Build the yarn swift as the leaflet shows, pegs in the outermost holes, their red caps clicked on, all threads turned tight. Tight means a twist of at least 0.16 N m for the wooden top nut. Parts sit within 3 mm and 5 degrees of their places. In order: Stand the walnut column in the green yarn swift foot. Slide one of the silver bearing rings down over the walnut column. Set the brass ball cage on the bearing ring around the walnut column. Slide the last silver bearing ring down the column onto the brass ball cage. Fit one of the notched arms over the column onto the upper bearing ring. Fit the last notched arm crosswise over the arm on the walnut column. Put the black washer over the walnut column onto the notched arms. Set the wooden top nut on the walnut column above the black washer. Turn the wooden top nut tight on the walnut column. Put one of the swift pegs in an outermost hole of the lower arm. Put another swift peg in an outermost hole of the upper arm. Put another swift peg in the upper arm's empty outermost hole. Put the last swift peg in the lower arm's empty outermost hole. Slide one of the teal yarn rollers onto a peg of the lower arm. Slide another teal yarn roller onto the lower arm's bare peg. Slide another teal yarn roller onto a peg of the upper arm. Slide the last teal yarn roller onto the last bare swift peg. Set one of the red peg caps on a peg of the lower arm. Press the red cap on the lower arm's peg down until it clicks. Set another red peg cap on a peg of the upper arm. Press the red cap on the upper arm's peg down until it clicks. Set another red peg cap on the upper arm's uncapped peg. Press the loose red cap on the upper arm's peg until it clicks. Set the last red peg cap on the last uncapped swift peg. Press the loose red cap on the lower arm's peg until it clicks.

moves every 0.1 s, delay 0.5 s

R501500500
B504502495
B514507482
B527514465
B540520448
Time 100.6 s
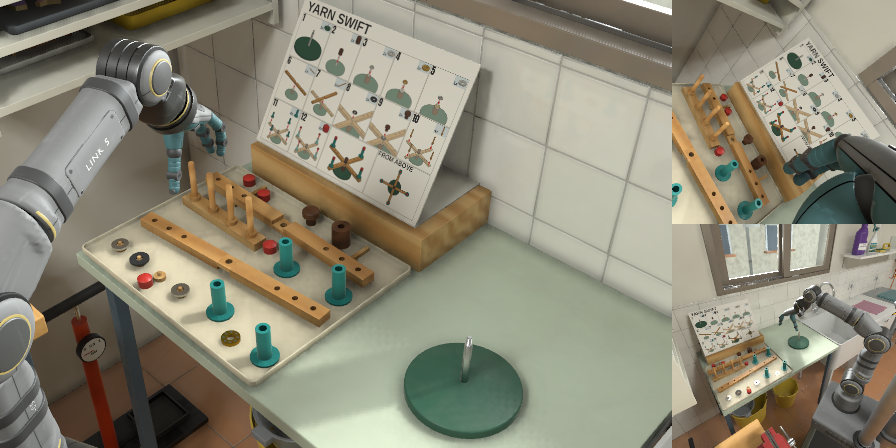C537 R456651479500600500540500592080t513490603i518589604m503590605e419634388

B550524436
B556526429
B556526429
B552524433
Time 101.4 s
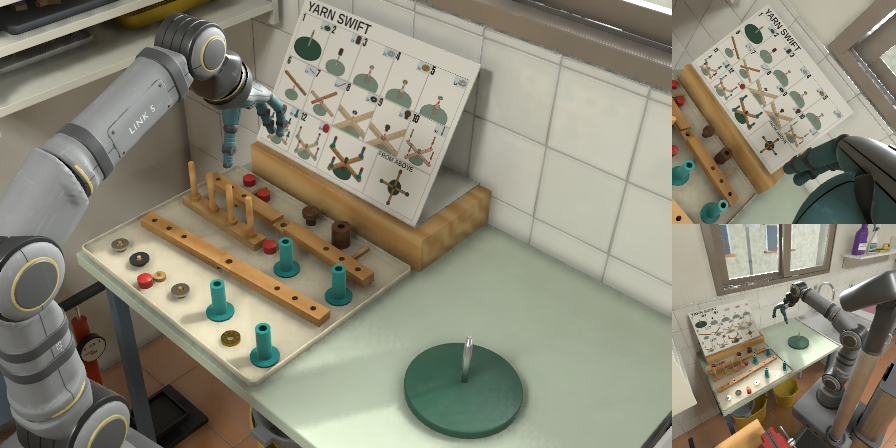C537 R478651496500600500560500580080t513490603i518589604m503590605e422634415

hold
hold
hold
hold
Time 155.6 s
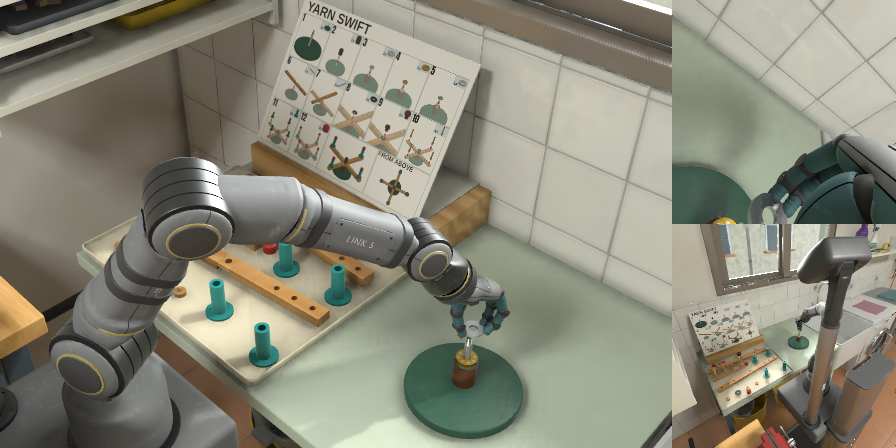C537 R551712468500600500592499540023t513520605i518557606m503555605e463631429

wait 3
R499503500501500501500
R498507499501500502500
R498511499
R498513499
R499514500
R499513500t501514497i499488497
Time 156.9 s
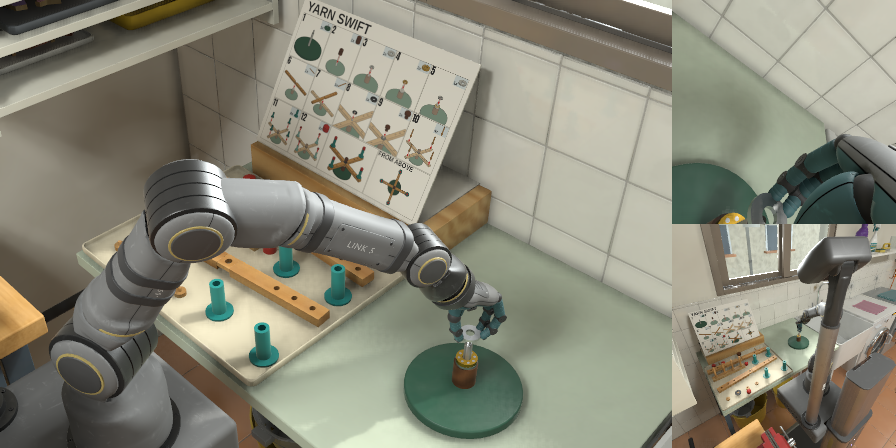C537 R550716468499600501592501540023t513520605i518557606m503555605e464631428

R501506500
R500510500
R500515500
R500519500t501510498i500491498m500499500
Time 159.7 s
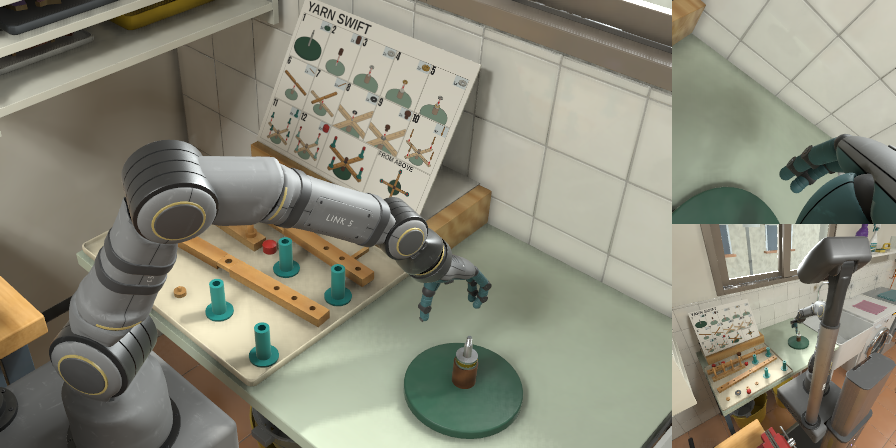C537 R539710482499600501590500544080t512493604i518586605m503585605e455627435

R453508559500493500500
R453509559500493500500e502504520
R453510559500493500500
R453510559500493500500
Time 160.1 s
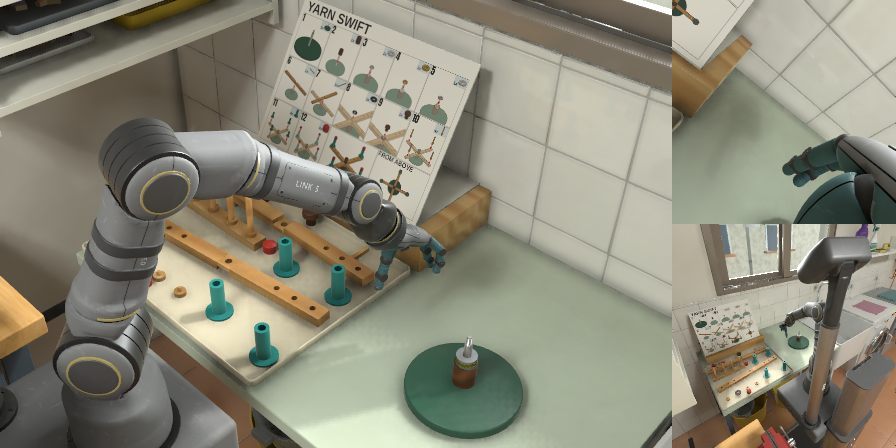C537 R524711499499600501586500551080t513491604i518588605m503588605e450625441

R453512559500493500500
R454513558501492500500
R454516558501492500500
R455518557501492500500
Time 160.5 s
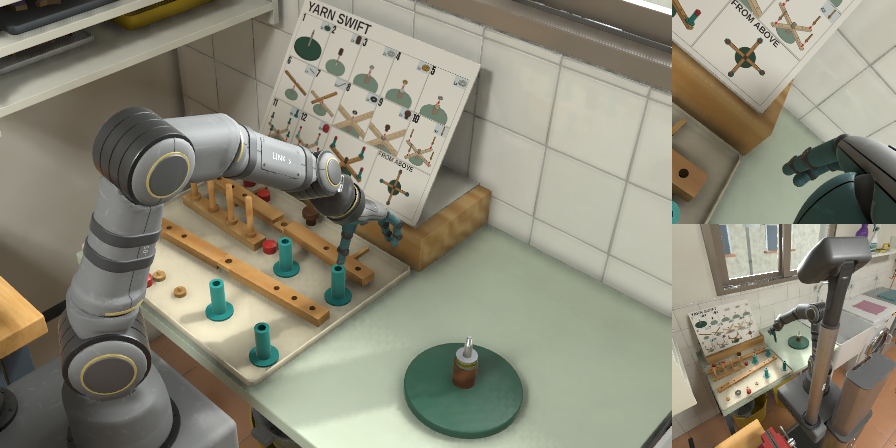C537 R510713518499600500582500557080t513491604i518588605m503588605e450626448

R457522554500493500500
R460526549500494500500
R469526539e504521533
R478524527
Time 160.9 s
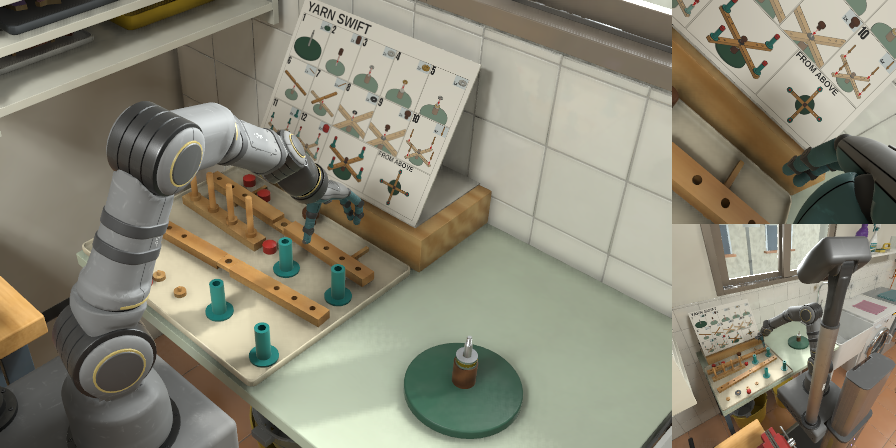C537 R495717536500600500577500563080t513491604i518588605m503588605e452629457

R488517515501498500500
R495509507
hold
R500500500500500500500
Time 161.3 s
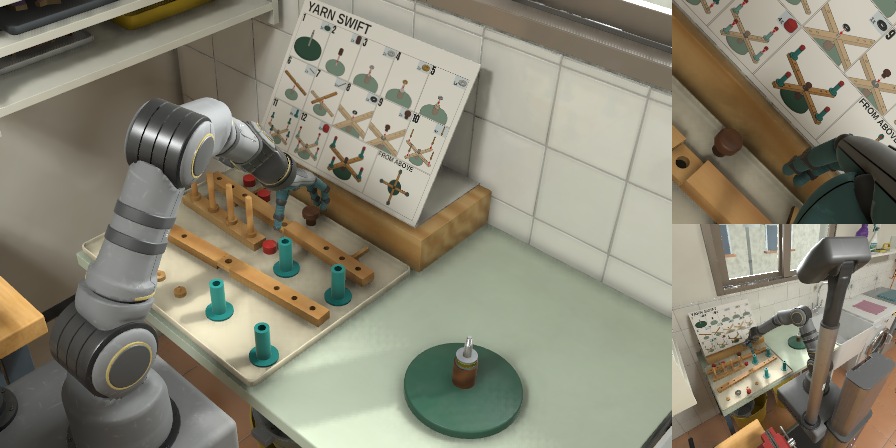C537 R482724552500600500573501569080t513491604i518588605m503588605e453635468

hold
hold
hold
hold
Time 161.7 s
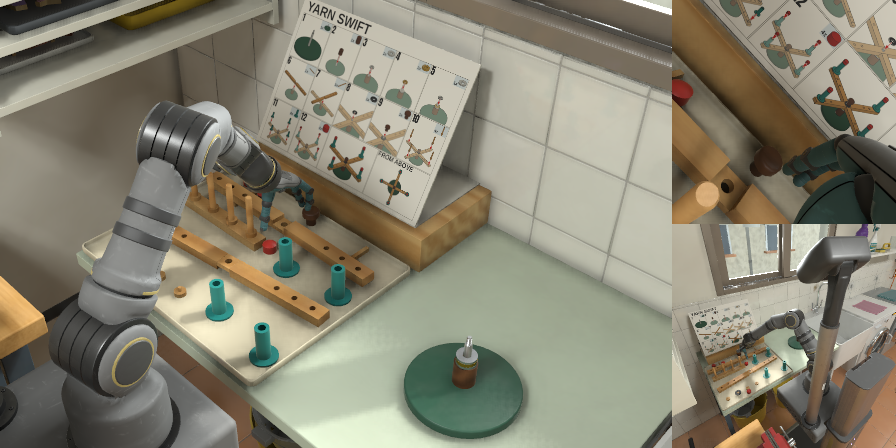C537 R477729557500600500571500570080t513491604i518588605m503588605e453638472

hold
R501500499
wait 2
R501507499
R501514499
R500522499
R500524500t500506501i500496501m500497500
R500523500t500508501i500494501m500495500
R501519499t500508501
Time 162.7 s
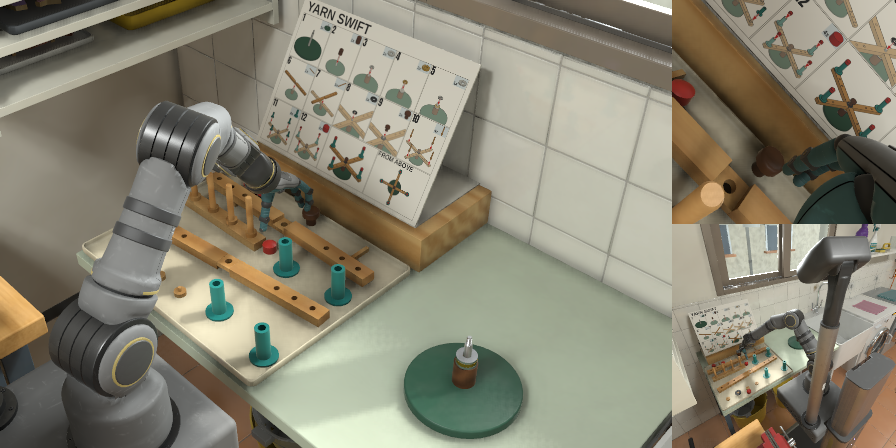C537 R477730557500600500571500570080t513491604i518588605m503588605e453638473

Rt500505500i500496500m500495500
R501506499t500504500i500501500m500495500
Rt500504500m500495500
Rt500505500m500495500
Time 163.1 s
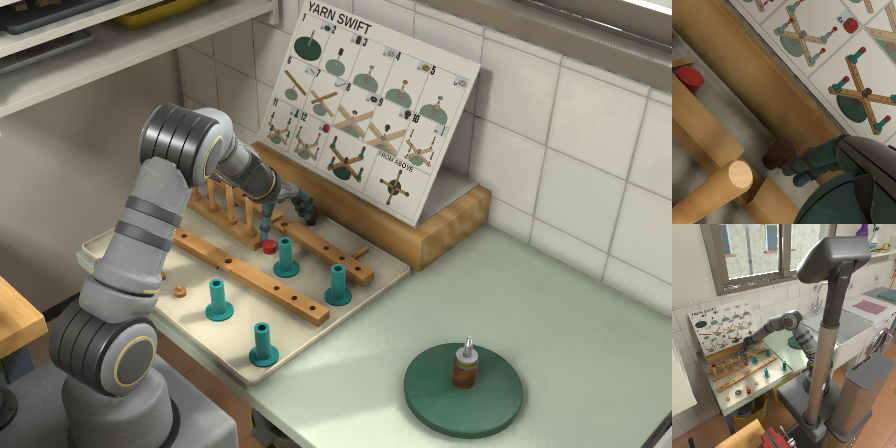C537 R477736557500600500571500570077t513495604i518584606m503586605e453641476

Rt500505500m500495500
Rt500499500i500501500m500495500
Rt500499500m500495500
Rt500498500m500495500
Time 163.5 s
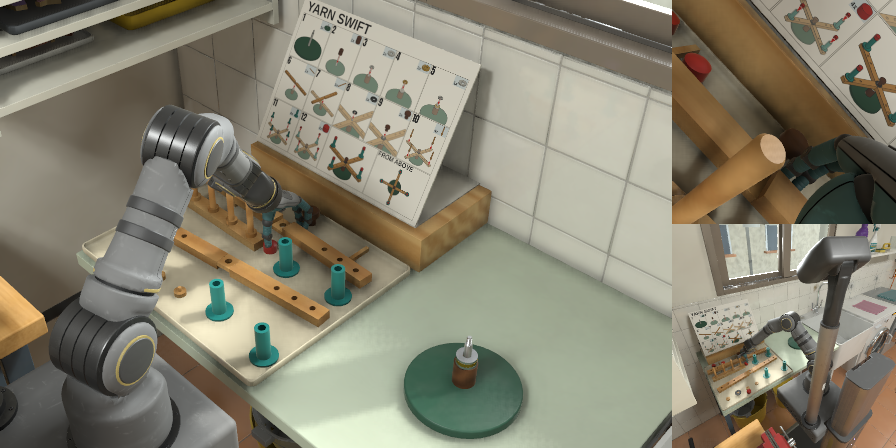C537 R477739557500600500571500570069t513501604i518583606m503580605e453642477

Rm500495500
Ri500501500m500495500
Rm500495500
Rm500495500
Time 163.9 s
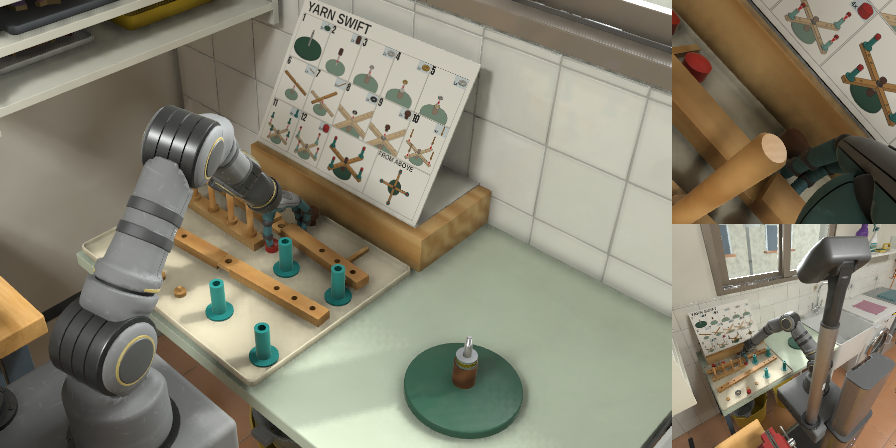C537 R478739557500600500571500570065t512502604i518585606m503575605e453642477

Ri500501500m500495500
Rm500495500
Rm500495500
Rm500495500
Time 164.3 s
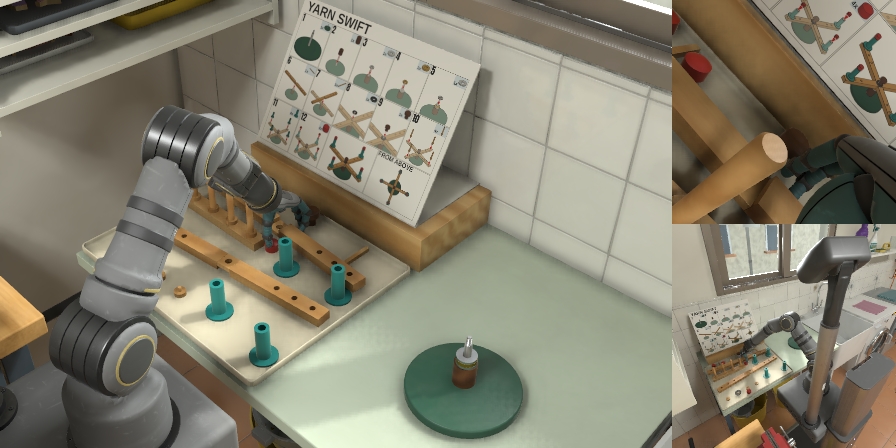C537 R478740557500600500571500570064t512502604i518586605m503570605e453642477

Rm500495500
Rm500494500
Rm500494500
Rm500494500
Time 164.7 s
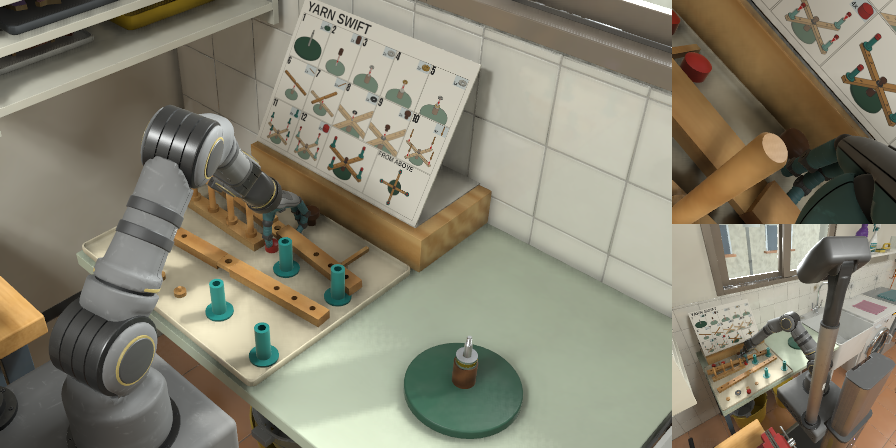C537 R477739557500600500571500570061t513502604i518586605m503564605e453642477

Rt500507501i500498501m500499499
Rt500509501i500497501m500500499
Rt501510500i500496501m500500499
Rm500497499
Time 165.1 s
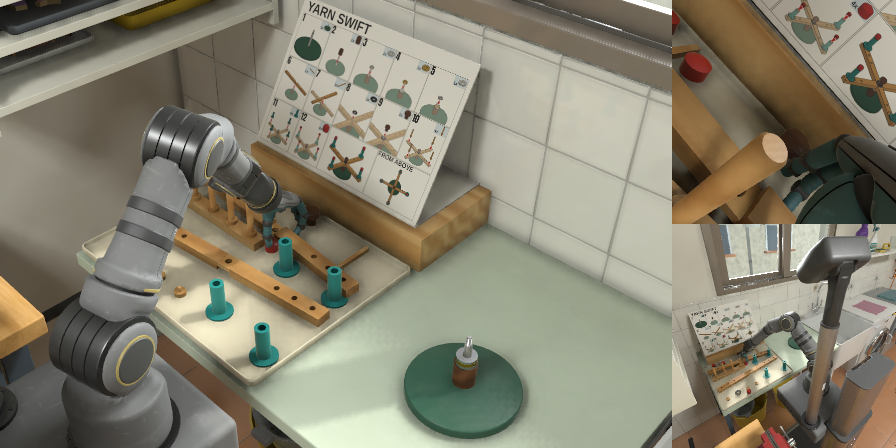C537 R477739557500600500571500570058t513501604i518586605m503559606e453642477

Rt501508500i500497501
Rt501509500i499496501m500494499
Rt501510499i499495500m500493498
Rt501511499i500495500
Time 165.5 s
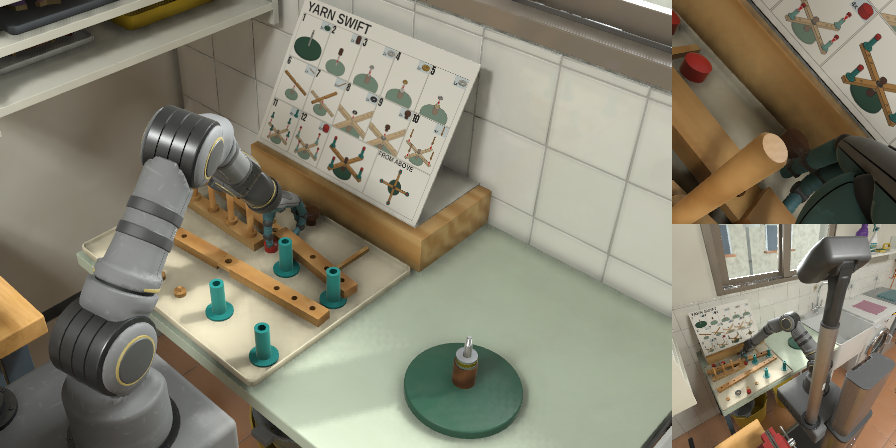C537 R477739557500600500571500570054t512505605i518583606m503559606e453642477

Rt501512499i500496500m501492498
Rt501508500i500500499
Rt502509499i500498499m500492498
R500501500t502510499i500497499m500491498
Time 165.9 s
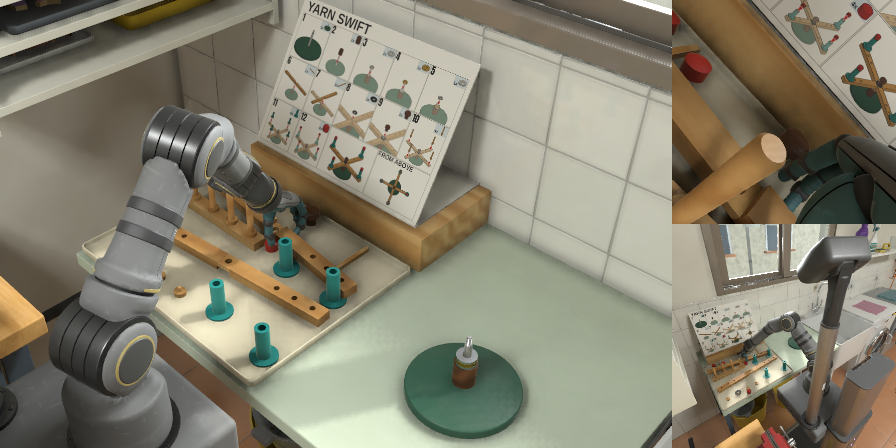C537 R477739557500600500571500570048t512508605i517578607m503559606e453642477

Rt502512499i500496500m500490498
Rt502514498i500495500m500489497
Rt503514498i500494500m500488497
Rt503514497i500494499m501488496
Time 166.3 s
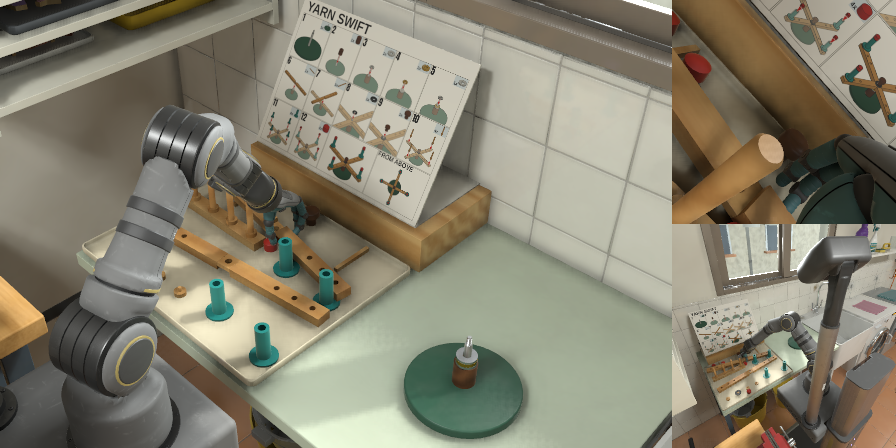C537 R478739557500600500571500570042t511511604i517575606m504557606e453642477

R501501499501504499500t503515497i500494499m501486496
R502501497501509499500t503518496i500493499m501484495
R503501495501513499500t503519496i500494499m501482495
R503502494501515500500t503521495i500494499m501481493
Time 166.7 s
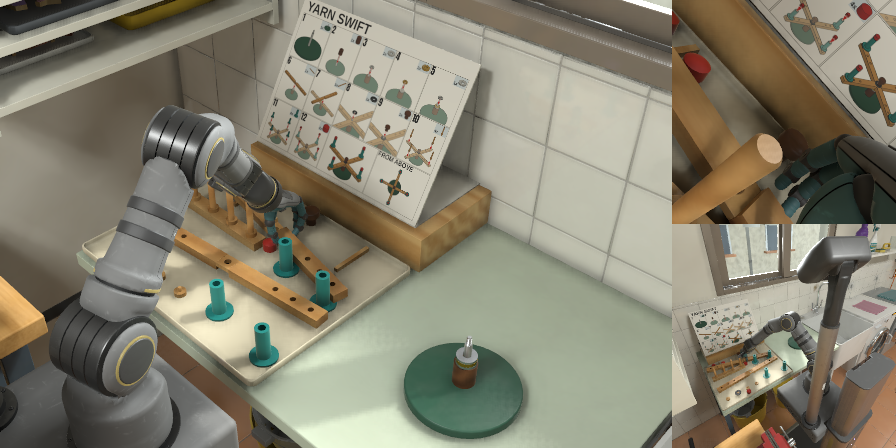C537 R478739557500600500571500570032t510517604i517569606m503554606e453642477

R503503494500512500500t504521495i500495499m501479492
R502504496
R502504497t504523493i500496499m500477490
hold
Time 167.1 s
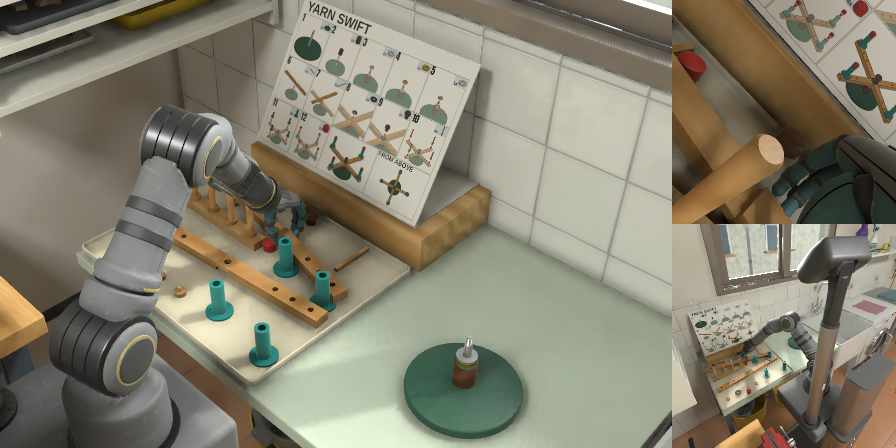C537 R478739557500600501575499566027t511519604i517561605m503555608e452642477

Rt504525492m500476489
hold
Rt504527491i500496499m506475488
hold
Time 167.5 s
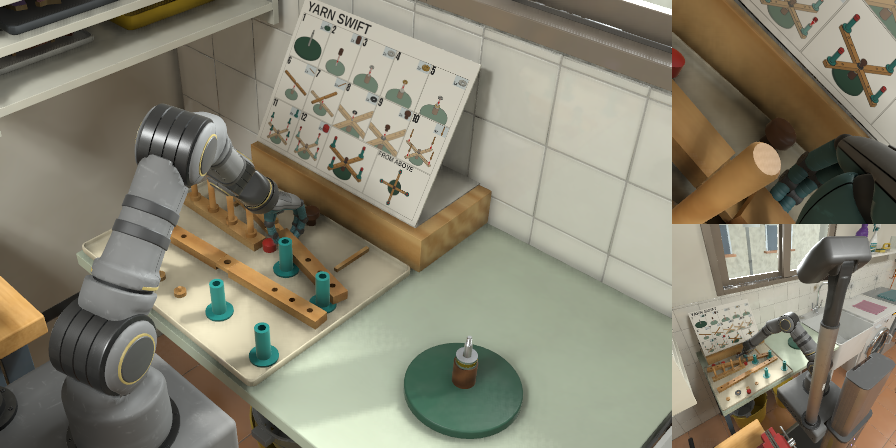C537 R478739556501600501581499558025t511519604i517558604m504555609e451642478

Rt500528490i500495499m500474487
hold
hold
R502502498
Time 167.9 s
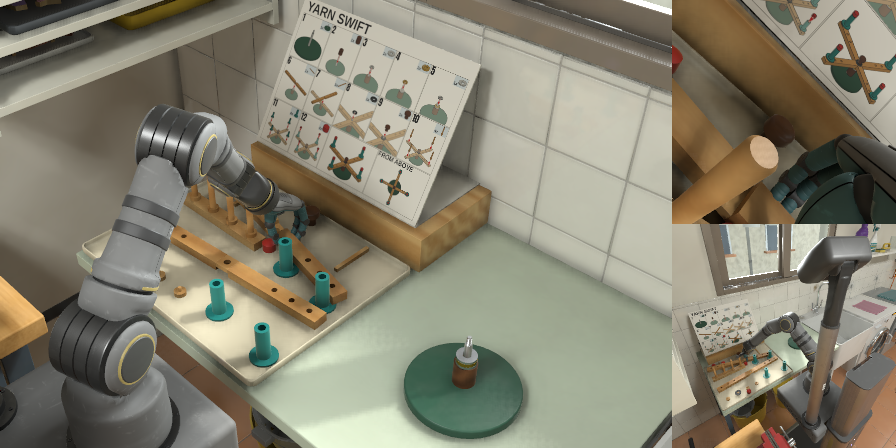C537 R479739555501600501582499558024t514519604i517557604m505555609e451642478

R503500497
R504500494
R506500492t501527491m503473486
R506500491
R506500492t500521494i500496499m502479490
Rt499507499i500499500m500493498
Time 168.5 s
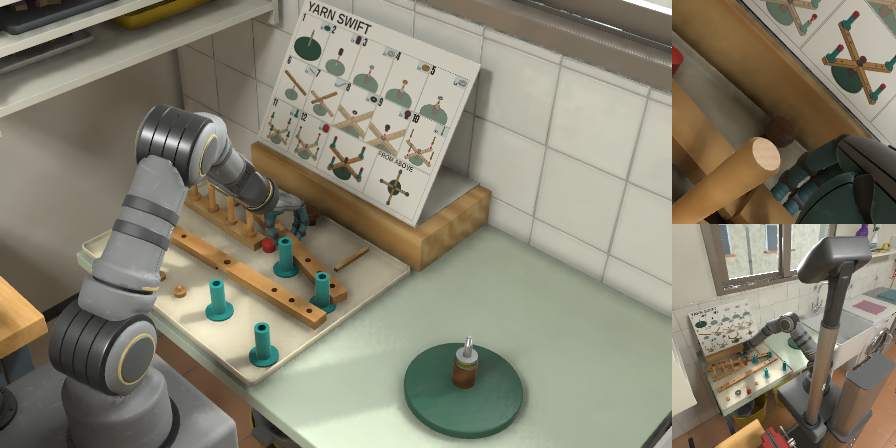C537 R478739555501600501581499558024t512520604i517557604m501555609e451642478

Rt500499500i500501500m500501500
Rt501499500i500502500m502502500
Rt500499500i500502500m501502500
Rt500498499i500503500m500502499
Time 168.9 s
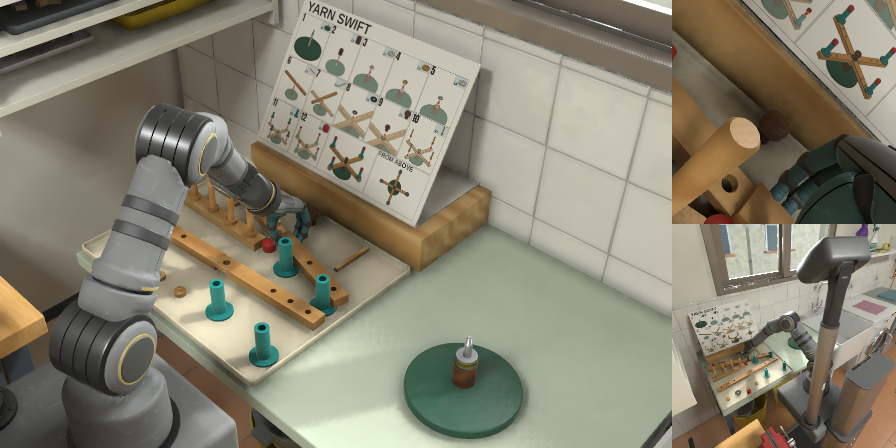C537 R480739553501600501582499558024t512519604i517557604m501555609e451641477

Rt500495499i500506500m501505498
Rt500493500i500510501m501510497
Rt500496501i500507501m502509498
Rt500499501i500503501m502505498
Ri500499500m501501499
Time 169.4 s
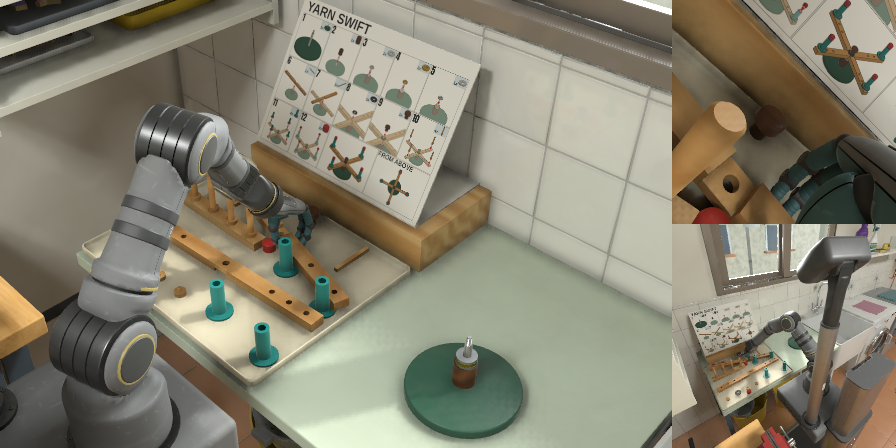C537 R480739552501600500582499558029t512517604i517559604m501558609e451641477

Rt501502500i500497500
hold
hold
R499501500
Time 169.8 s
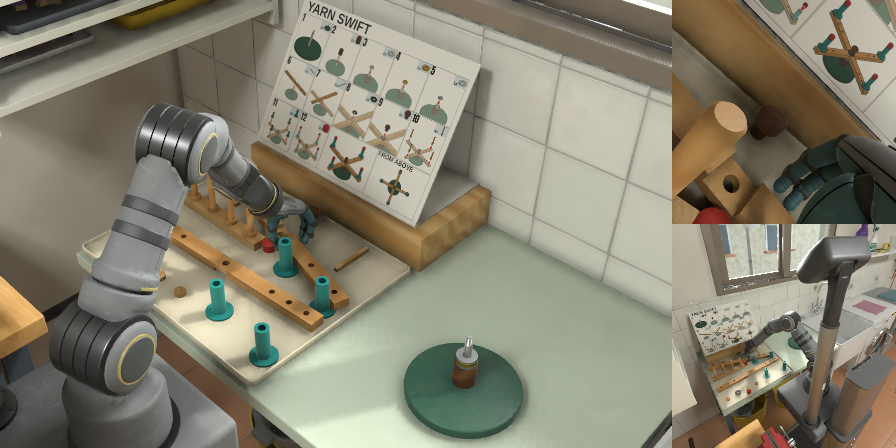C537 R480739552501600500582499558044t512511604i518568605m503566606e451641477

R498502501m500499500
R497504502
R498504503
R498503502
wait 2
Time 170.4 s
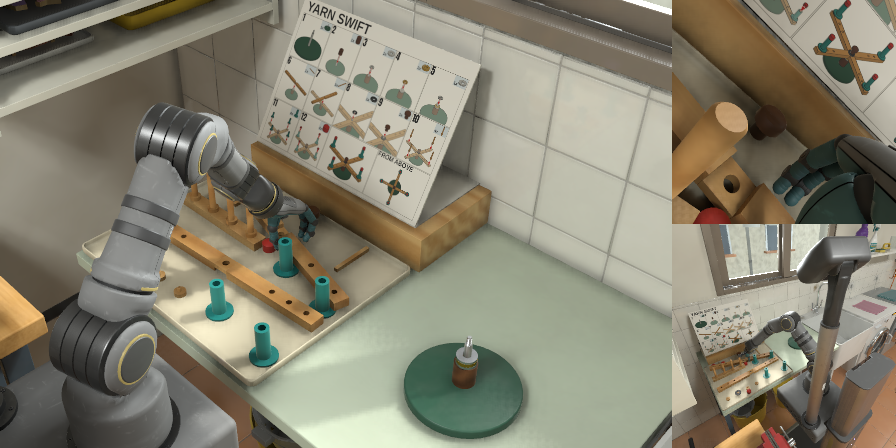C537 R480740553501600501582499558040t513513605i518565605m503566606e451641477

Rt500503500i500497500m500497500
Rt500505500i500495500m500494500
Ri500495500
Rt500504500i500495500m500494500
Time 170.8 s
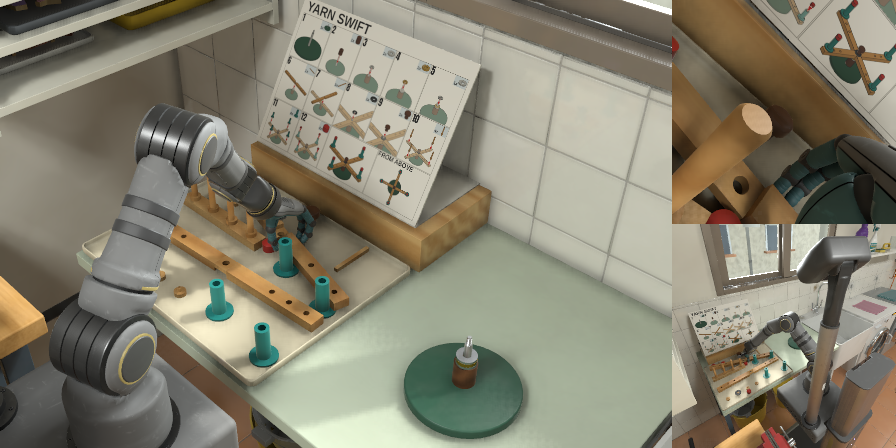C537 R479741553501600500582499558040t513513605i518565605m503565606e451642478

Rt500504500i500495500m500494500
Rt500504500i500495500m500494500
Rt500501500i500499500m500499500
Rt500510497i500495498m500497498
Rt501520495i500489497m500494497
